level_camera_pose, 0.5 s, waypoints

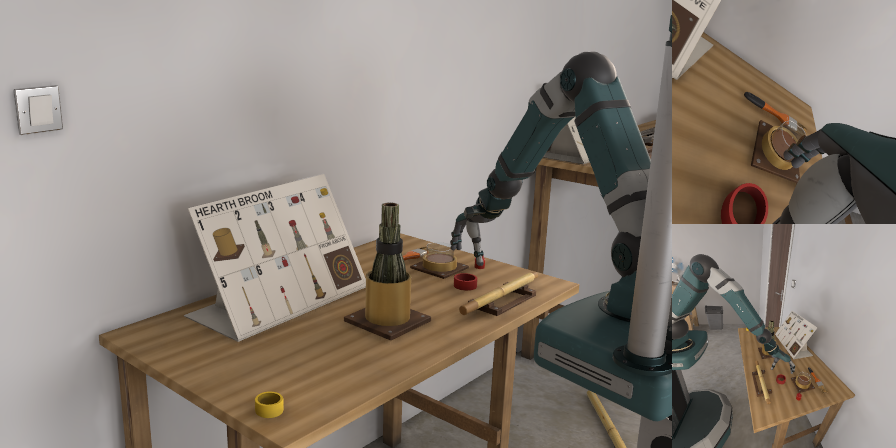R 324 628 1758, 0 100 2, -37 -1 93, 96, tips 15 -11 123, 21 104 124, 4 104 126. Base. Camera 719, 0 30 95, 100 0 0
R581657689500600502463499593096t500500500i500500500m500500500 B500500500

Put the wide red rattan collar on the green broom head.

R582660690500600500464500593096i500501500m499501500
